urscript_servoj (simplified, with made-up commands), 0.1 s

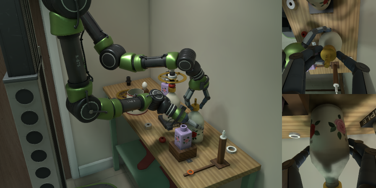R joints -23 -4 86 -61 -55 -37, 584 -112 93, 75 20 -63, -26 97 0, 84, tips 0 -50 145, 12 51 146, -12 51 147. L joints -36 29 71 -19 -69 -147, 589 -110 182, -7 1 -100, 99 -8 -7, 31, tips 0 25 145, 12 -23 146, -12 -22 146. Torso joints 698. Base. Camera 90 -1108 792, 21 87 -44, 97 -25 -3
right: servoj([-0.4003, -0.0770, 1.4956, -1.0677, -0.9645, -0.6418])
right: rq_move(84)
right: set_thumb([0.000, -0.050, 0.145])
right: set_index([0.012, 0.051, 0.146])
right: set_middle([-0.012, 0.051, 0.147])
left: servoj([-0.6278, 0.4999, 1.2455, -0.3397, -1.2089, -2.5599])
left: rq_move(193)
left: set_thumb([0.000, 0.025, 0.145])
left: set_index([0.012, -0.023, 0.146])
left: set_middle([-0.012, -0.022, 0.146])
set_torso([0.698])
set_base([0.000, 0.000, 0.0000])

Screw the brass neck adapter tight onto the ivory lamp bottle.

right: servoj([-0.4001, -0.0807, 1.5001, -1.0633, -0.9631, -0.6438])
right: rq_move(114)
right: set_thumb([0.000, -0.021, 0.141])
right: set_index([0.012, 0.026, 0.145])
right: set_middle([-0.012, 0.028, 0.145])
left: servoj([-0.6294, 0.4995, 1.2467, -0.3492, -1.2171, -2.5419])
left: rq_move(184)
left: set_thumb([0.000, 0.028, 0.145])
left: set_index([0.012, -0.026, 0.146])
left: set_middle([-0.012, -0.025, 0.146])
set_base([0.000, 0.000, 0.0004])
